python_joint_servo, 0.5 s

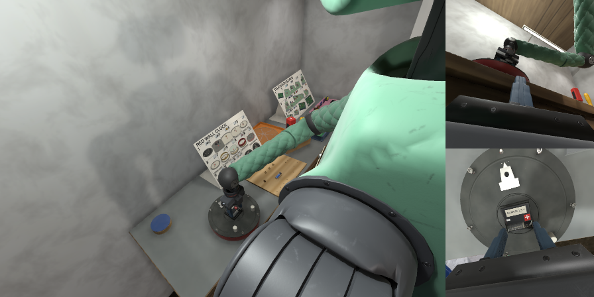R joints 43 39 -80 120 48 -89 77, 522 -72 78, -1 0 -100, 1 -100 0, 55. L joints 2 7 -66 60 26 105 141, 378 -93 -36, 46 -13 88, -27 -96 0, 0. Torso joints 895. Base. Camera 68 314 888, 61 -52 -60, -72 -67 -16
right.servo_j([0.747, 0.686, -1.400, 2.086, 0.840, -1.548, 1.337])
right.gripper.move(0.055)
left.servo_j([0.029, 0.121, -1.161, 1.047, 0.456, 1.826, 2.458])
left.gripper.move(0.000)
torso.move(0.895)
base.move(0.000, 0.000, 0.000)

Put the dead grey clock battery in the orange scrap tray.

right.servo_j([0.739, 0.682, -1.404, 2.070, 0.831, -1.536, 1.331])
right.gripper.move(0.015)
